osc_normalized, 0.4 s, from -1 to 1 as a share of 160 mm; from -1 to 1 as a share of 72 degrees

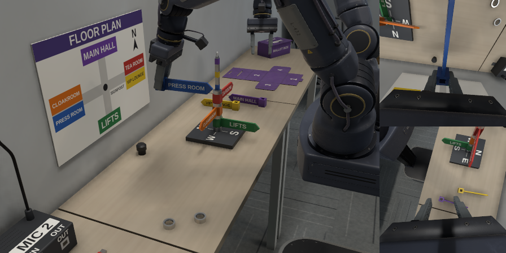R 410 -342 979, -13 36 -92, 94 33 0, 52. L 535 204 1023, 26 2 -96, -7 100 0, 25. Base. Camera 17 1063 1381, 41 -80 -44, -90 -44 -4

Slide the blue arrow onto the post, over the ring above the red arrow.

[0.000, 0.000, 0.000, 0.000, 0.000, 0.000, 0.05, -0.094, -0.385, 0.240, -0.001, 0.003, -0.359, 1.00, 0.000, 0.000, 0.000]
